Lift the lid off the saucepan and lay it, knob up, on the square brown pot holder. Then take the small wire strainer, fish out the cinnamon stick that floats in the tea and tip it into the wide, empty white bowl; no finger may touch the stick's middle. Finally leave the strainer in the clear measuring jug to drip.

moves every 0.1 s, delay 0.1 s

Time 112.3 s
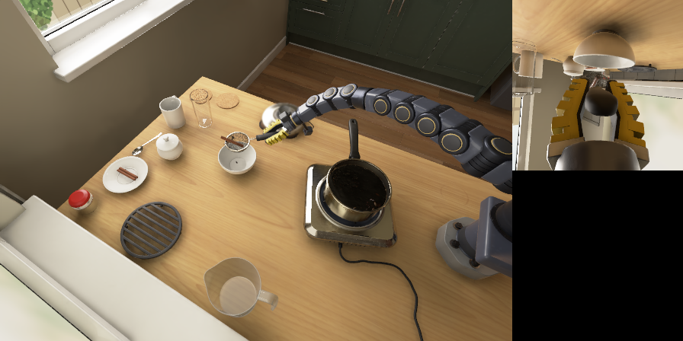C555 R512662395422560484519500402017e580606373

R500499501503500499500
R501499501506499497500
R501498502511497495500
R501497503516496493500
R501495504520496491500
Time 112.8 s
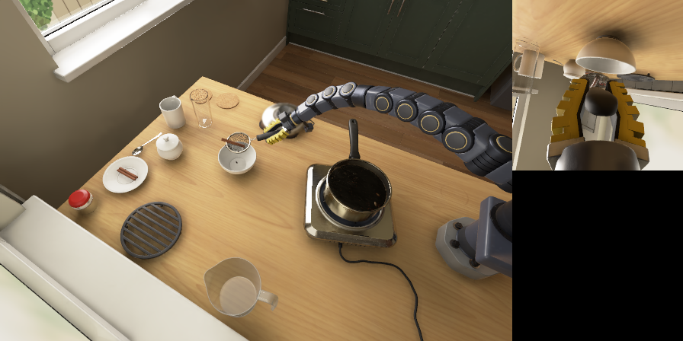C555 R512661396427568492523514404017e579602371

R500492504522496489500
R499492503523496487500
R497490500523496487500
R497489499523496487500
R496490497523496486500e485487475
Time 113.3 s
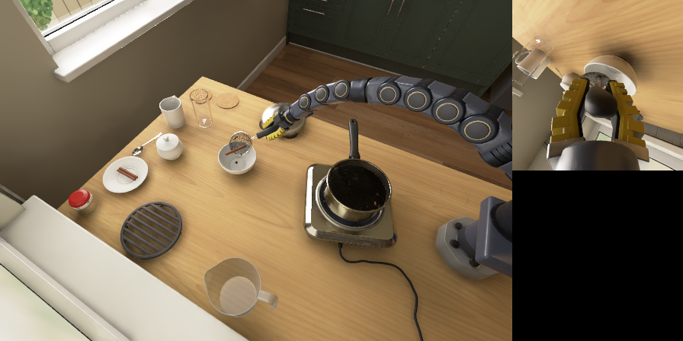C555 R511657396443580518538545419017e573590364

R494489496524496486500
R492489494524496486500
R492490492523496486500
R492491491523497486500
R492491490524497486500
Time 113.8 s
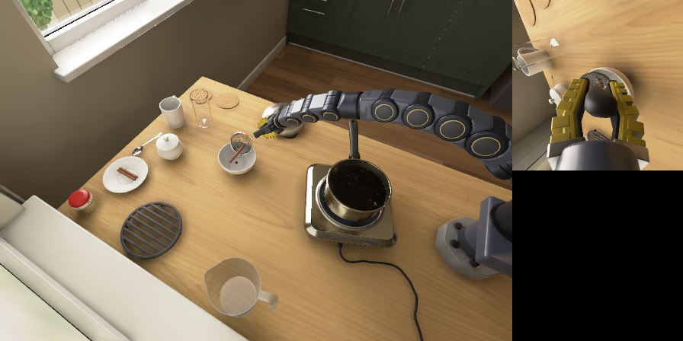C555 R507651392461578549557562447017e564590346

R491492488524496487500
R492495487524496486500
R490494486524497486500
R491497484523497486500e485528465
R490497483523496487500e488530468
